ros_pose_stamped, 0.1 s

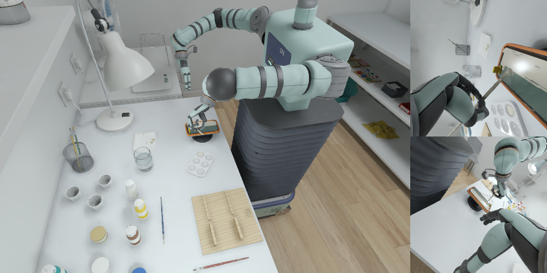R 417 -247 126, 0 0 -100, -1 100 0, 81, tips 13 -16 101, 18 94 102, 3 95 103. L 420 69 98, -1 59 -81, -100 0 1, 0, tips 15 -30 91, 16 -45 92, 5 -38 54. Base. Camera 546 694 756, -17 -66 -73, -98 21 4
right_pose: {position: {x: 0.4165, y: -0.2470, z: 0.1260}, orientation: {x: -0.003, y: 1.000, z: 0.001, w: 0.000}}
right_gripper: {position: 0.0806}
right_thumb: {thumb_x: 0.0125, thumb_y: -0.0158, thumb_z: 0.1008}
right_index: {index_x: 0.0177, index_y: 0.0940, index_z: 0.1018}
right_middle: {middle_x: 0.0033, middle_y: 0.0945, middle_z: 0.1029}
left_pose: {position: {x: 0.4201, y: 0.0690, z: 0.0982}, orientation: {x: -0.671, y: 0.673, z: 0.222, w: 0.217}}
left_gripper: {position: 0.0000}
left_thumb: {thumb_x: 0.0154, thumb_y: -0.0303, thumb_z: 0.0908}
left_index: {index_x: 0.0157, index_y: -0.0447, index_z: 0.0919}
left_middle: {middle_x: 0.0053, middle_y: -0.0376, middle_z: 0.0541}
base: {forward: 0.0000, left: 0.0000, turn_left: 0.000}

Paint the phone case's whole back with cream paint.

right_pose: {position: {x: 0.4163, y: -0.2471, z: 0.1259}, orientation: {x: -0.003, y: 1.000, z: 0.001, w: 0.000}}
right_thumb: {thumb_x: 0.0126, thumb_y: -0.0158, thumb_z: 0.1008}
right_index: {index_x: 0.0176, index_y: 0.0948, index_z: 0.1018}
right_middle: {middle_x: 0.0033, middle_y: 0.0947, middle_z: 0.1029}
left_pose: {position: {x: 0.4486, y: 0.0689, z: 0.0986}, orientation: {x: -0.671, y: 0.674, z: 0.219, w: 0.218}}
left_thumb: {thumb_x: 0.0156, thumb_y: -0.0338, thumb_z: 0.0893}
left_index: {index_x: 0.0166, index_y: -0.0413, index_z: 0.0892}
left_middle: {middle_x: 0.0053, middle_y: -0.0377, middle_z: 0.0541}
